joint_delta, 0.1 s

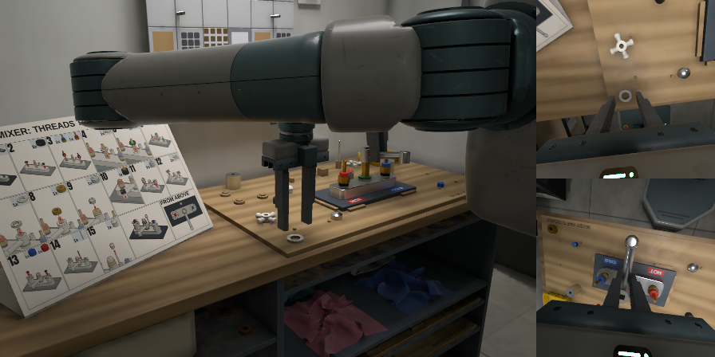R joints 95 32 -94 112 -90 98 75, 549 -162 127, 2 -21 -98, -9 97 -21, 17. L joints 85 40 -93 129 -98 87 -87, 457 154 55, 0 0 -100, 5 -100 0, 48. Torso joints 654. Base. Camera -225 639 398, 81 -50 -29, -53 -85 0

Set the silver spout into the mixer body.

R495500497501495497501483 B500500500
